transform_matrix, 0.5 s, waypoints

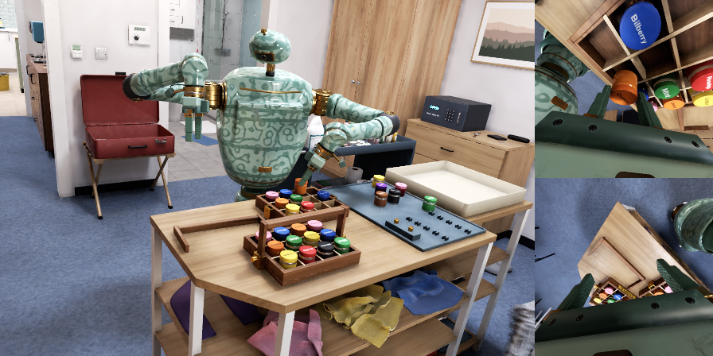R 471 -331 273, 20 1 -98, -93 31 -19, 110. L 397 82 98, -19 -39 -90, 90 -44 0, 45. Base. Camera 1723 -439 617, -90 26 -35, 24 97 10
right matrix: -0.300 -0.933 0.199 0.471 -0.951 0.308 0.010 -0.331 -0.070 -0.186 -0.980 0.273; gripper: 0.110
left matrix: 0.400 0.896 -0.191 0.397 0.806 -0.443 -0.391 0.082 -0.436 0.002 -0.900 0.098; gripper: 0.045
base: 0.000 0.000 0.000

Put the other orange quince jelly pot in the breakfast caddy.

left matrix: 0.389 0.900 -0.196 0.395 0.811 -0.435 -0.391 0.081 -0.438 -0.007 -0.899 0.076; gripper: 0.035
